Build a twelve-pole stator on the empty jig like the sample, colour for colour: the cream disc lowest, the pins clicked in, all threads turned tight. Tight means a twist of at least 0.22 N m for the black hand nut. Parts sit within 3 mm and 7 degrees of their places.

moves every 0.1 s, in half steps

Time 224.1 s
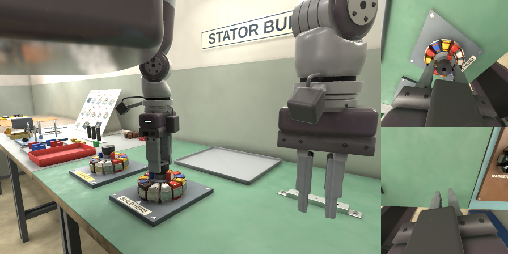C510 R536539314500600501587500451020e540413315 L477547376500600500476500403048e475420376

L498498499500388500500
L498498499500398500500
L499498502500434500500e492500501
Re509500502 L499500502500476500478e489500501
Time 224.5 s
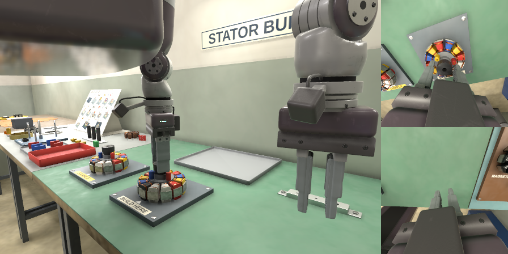C510 R536540314500600501587500451020e540413315 L477547376500600500535500406046e474420376

hold
L497498500
hold
L497498500500508500500
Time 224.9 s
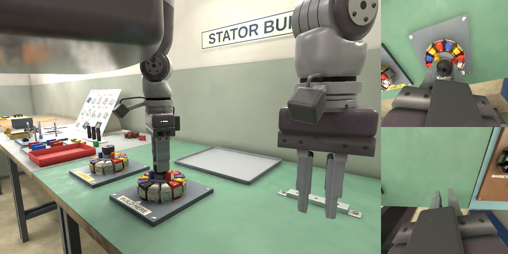C510 R536540314500600501587500451020e541413316 L477547376500600500535500406037e473420376

Re498500499 L497498500500542500500e506500499
L497498500500580500500
L497498500500600500500
L497498500498604499500
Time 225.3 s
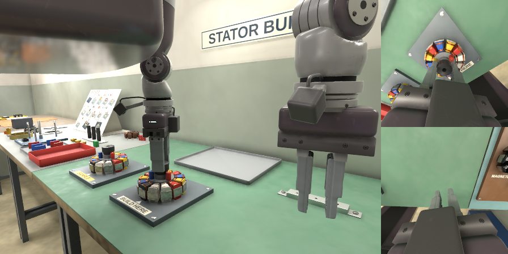C510 R536539314500600501587500451020e541413316 L477547376500600500477500403037e474420376

L497498500498602499500
L496498499499604502500
L496498499499604502500
L496498499499600502500
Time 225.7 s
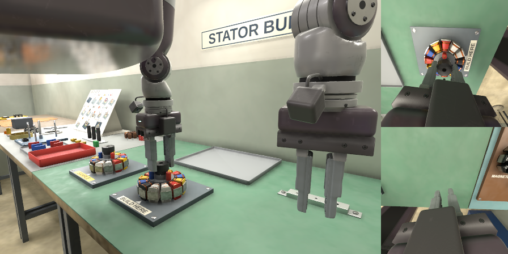C510 R536539314500600501587500451020e541413316 L477547376500600501416501445037e475420375

L496498499499578502500
L496498499499554502500
L496498499499542502500
L496498499499540502500
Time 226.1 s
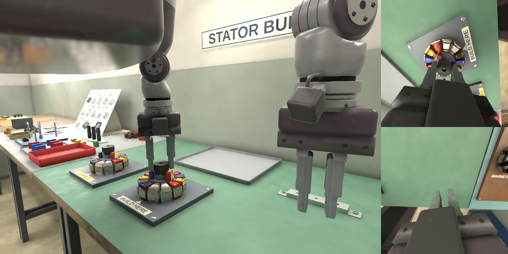C510 R536539314500600501587500451020e541413316 L477547376501600501402501483037e476420375

L496498499499540502500
L496498499499540502500
L496498499499538502500
L496498499499538502500
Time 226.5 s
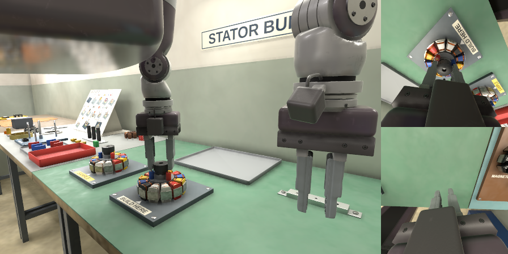C510 R536539314500600501587500451020e541413316 L477547376501600501401501512037e476420375

L496498499499540502500
L496498499499540502500
L496498499499540502500
L497498500500496500500
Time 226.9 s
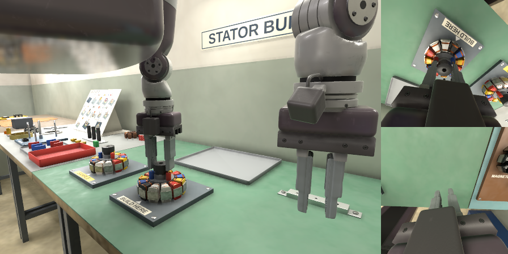C510 R536539314500600501587500451020e541413316 L477547376500600500407500537036e476420376

hold
hold
hold
hold
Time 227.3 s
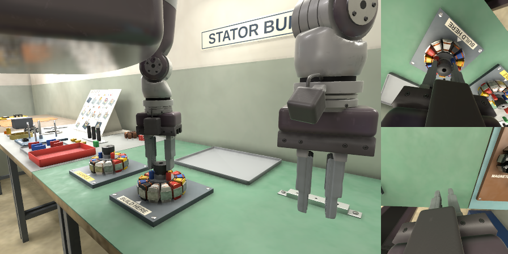C510 R536539314500600501587500451020e541413315 L477547376500600500404500528036e476420376

L497498500500504500500
L497498500500510500500
L497498500500510500500
hold
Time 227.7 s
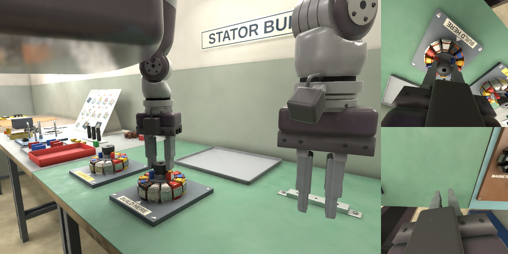C510 R536539314500600501587500451020e541413316 L477547376500600500405500532036e476420376

hold
L497498500500510500500
L497498500500520500500
L497498500500516500500
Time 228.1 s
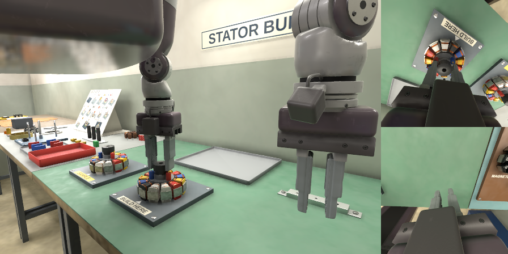C510 R536539314500600501587500451020e541413316 L477547376500600500408500539036e477420376

hold
hold
L497498500500504500512
hold
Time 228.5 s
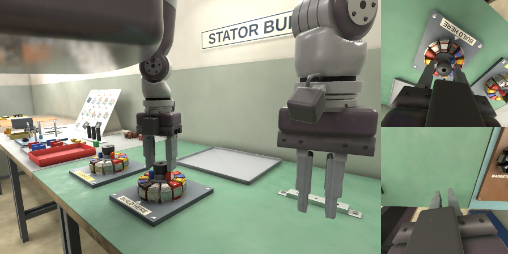C510 R536539314500600501587500451020e541413316 L477547376500600500409500541048e477420376

hold
L499500502500500500500
L499496502500502500508
L498478499500508500500
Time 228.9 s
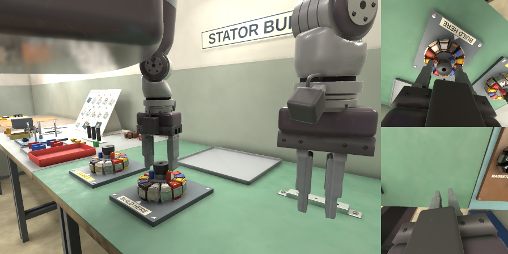C510 R536539314500600501587500451020e541413316 L477546376500600500409500542056e477420376

L497454500500516500514
L498432503500518500500
L500420510500514500500
L501428521500502500500
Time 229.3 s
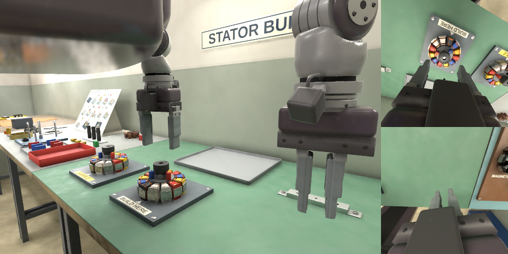C510 R536539314500600501587500451020e541413315 L477532377501600500414501551070e471407377

L504446531500488500500
L508468535500482500500
L508484532499484502500
L502494520499490502500
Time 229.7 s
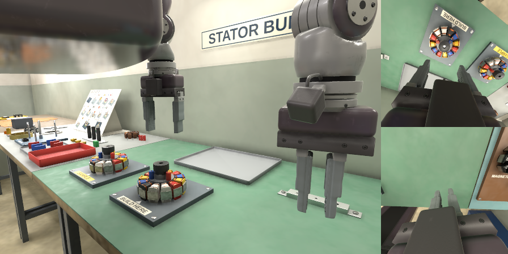C510 R536539314500600501587500451020e541413316 L479526384500600500409500542070e467400382

L499496507500496500500
Le559492506
Le559494506
Le558494505
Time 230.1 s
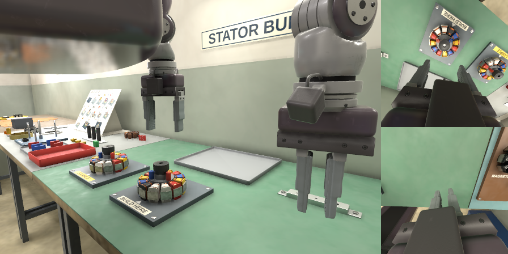C510 R536539314500600501587500451020e541413316 L479526384500600500409500541070e466400383

Le558494505
hold
hold
hold
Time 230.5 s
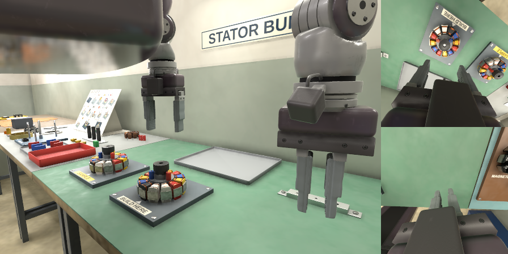C510 R536539314500600501587500451020e541413316 L479526384500600500409500541070e467400383

hold
hold
hold
hold
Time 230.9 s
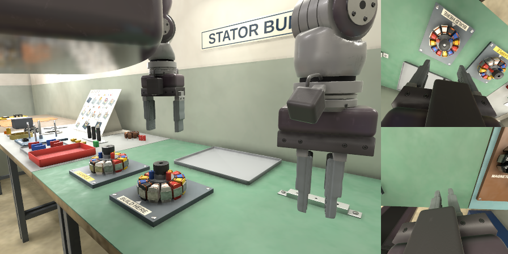C510 R536539314500600501587500451020e541413316 L479526384500600500409500541070e467400383

done
